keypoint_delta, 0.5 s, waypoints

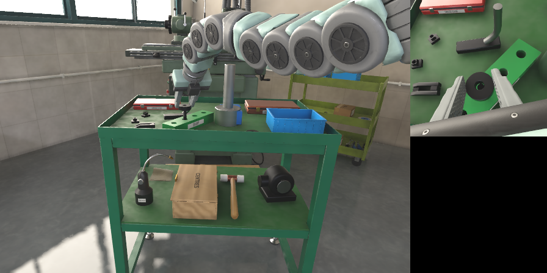R -65 224 907, -22 75 63, 94 0 33, 42. Base. Camera 316, 1 35 93, 100 -2 0

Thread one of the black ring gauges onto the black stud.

R501522500509499504490499498 B500500500
